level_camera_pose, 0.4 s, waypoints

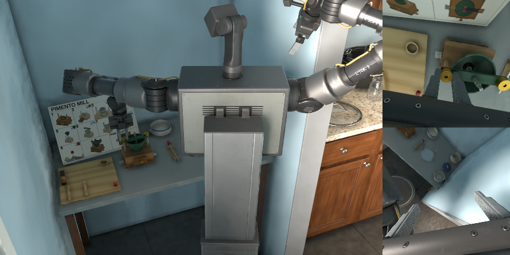R 355 487 1300, -17 83 53, 27 -48 84, 110. L -365 1054 1525, 0 100 0, 96 0 28, 22. Base. Camera 1201, -2 55 84, 100 3 0
R589622575483583553527452584110 L409764631500600500596500528022 B500500500

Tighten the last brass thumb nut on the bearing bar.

L409764631500600500585500448000
